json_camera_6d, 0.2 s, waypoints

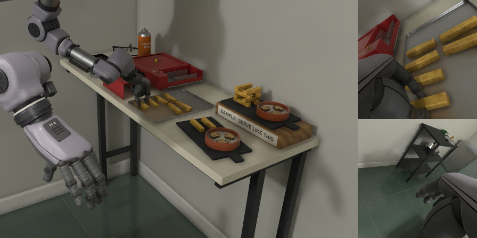R -193 121 720, -5 90 44, 92 22 -34, 96, tips 15 -12 123, 26 105 124, 5 106 125, -16 106 122, -40 102 103. L -149 -66 1561, -5 90 44, -56 34 -76, 3, tips 14 -33 124, 22 -60 126, 5 -44 73, -11 -40 65, -27 -38 59. Base. Camera 652, 5 -90 -44
{"right": {"position": [-0.193, 0.121, 0.720], "rotation": [0.398, -0.382, 0.834, 0.916, 0.219, -0.337], "gripper": 0.096, "thumb": [0.015, -0.012, 0.123], "index": [0.026, 0.105, 0.124], "middle": [0.005, 0.106, 0.125], "ring": [-0.016, 0.106, 0.122], "little": [-0.040, 0.102, 0.103]}, "left": {"position": [-0.149, -0.066, 1.561], "rotation": [0.827, 0.287, -0.484, -0.560, 0.337, -0.757], "gripper": 0.003, "thumb": [0.014, -0.033, 0.124], "index": [0.022, -0.060, 0.126], "middle": [0.005, -0.044, 0.073], "ring": [-0.011, -0.040, 0.065], "little": [-0.027, -0.038, 0.059]}, "base": [0.000, 0.000, 0.000]}

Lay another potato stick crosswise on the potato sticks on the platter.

{"right": {"position": [-0.193, 0.120, 0.720], "rotation": [0.398, -0.382, 0.834, 0.916, 0.219, -0.337], "gripper": 0.096, "thumb": [0.015, -0.012, 0.123], "index": [0.026, 0.105, 0.124], "middle": [0.005, 0.106, 0.125], "ring": [-0.016, 0.106, 0.122], "little": [-0.040, 0.102, 0.103]}, "left": {"position": [-0.146, -0.078, 1.553], "rotation": [0.817, 0.292, -0.497, -0.574, 0.332, -0.748], "gripper": 0.000, "thumb": [0.015, -0.041, 0.122], "index": [0.021, -0.052, 0.124], "middle": [0.005, -0.044, 0.071], "ring": [-0.011, -0.040, 0.062], "little": [-0.027, -0.038, 0.057]}, "base": [0.000, 0.000, 0.000]}
